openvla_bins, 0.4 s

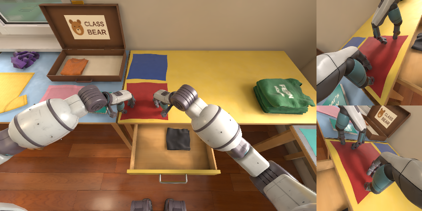R 16 13 758, -1 52 86, -57 -71 42, 28, tips 21 33 153, 30 82 155, 5 82 155. L -174 14 757, 2 51 86, -57 71 -41, 28, tips 21 -34 153, 30 -82 155, 6 -83 154. Base. Head 0 58. Camera 1411, 0 -53 -85

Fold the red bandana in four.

129 133 125 128 128 128 60 128 128 128 128 128 128 128 128 128 129 133 126 128 128 128 61 128 128 128 128 128 128 128 128 128 128 128 128 128 128
